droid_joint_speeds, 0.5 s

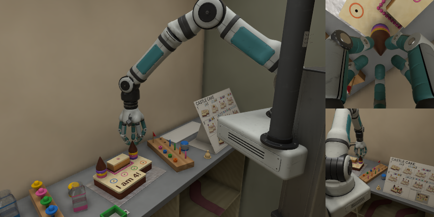R joints -45 45 89 0 45 31, 479 427 988, 0 0 -100, 97 25 0, 39, tips 0 -27 146, 25 -8 147, 16 22 146, -16 22 146, -26 -9 146. Torso joints 809. Camera -439 674 1441, 87 -37 -31, -40 -92 -1

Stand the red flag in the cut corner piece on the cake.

[0.28, -0.08, 0.01, 0.00, 0.06, 0.45, 0.84, 0.000, 0.010, -0.004, -0.014, 0.004, -0.008, -0.009, -0.013, -0.007, 0.009, -0.013, -0.007, 0.015, 0.005, -0.006, 0.000]
